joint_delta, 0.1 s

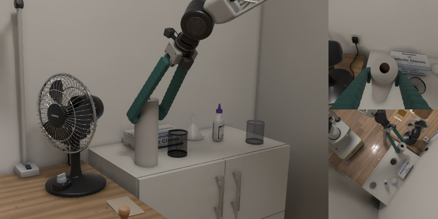R joints -29 19 99 -32 28 47, 979 401 917, 64 7 -77, 12 -99 0, 80. Torso joints 158. Camera -229 970 1203, 87 -45 -20, -46 -89 2

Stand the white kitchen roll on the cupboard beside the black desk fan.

R501500500507499495532
